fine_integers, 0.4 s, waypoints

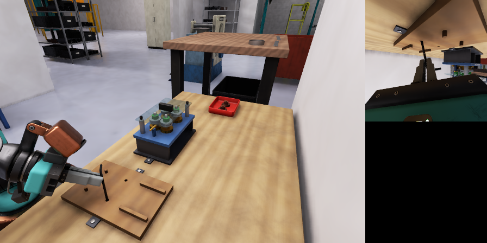R 655 -72 73, 74 47 -49, -63 74 -24, 5. Camera 952 -309 412, -29 82 -49, 94 33 0
65547,-7162,7338,-8557,19018,1773,527

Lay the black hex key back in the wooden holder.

65261,-6882,10744,-8532,19157,1707,592
